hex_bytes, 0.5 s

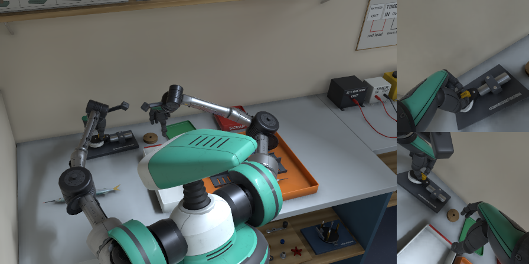R -115 1000 1352, 0 100 0, -47 0 88, 72, tips 15 3 124, 24 90 125, 6 91 125, -10 40 66, -22 39 59. L -343 1047 1357, 1 100 3, 41 2 -91, 2, tips 15 -35 124, 16 -59 125, 7 -45 63, -10 -43 56, -22 -42 51. Base. Camera 1113, 2 60 80, 100 -3 0

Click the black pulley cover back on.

8008008008008008003EB800800800800800800800800800800800800800800800801801832800800800FFF80080080080881E7F3800800800800800800800800800800800800
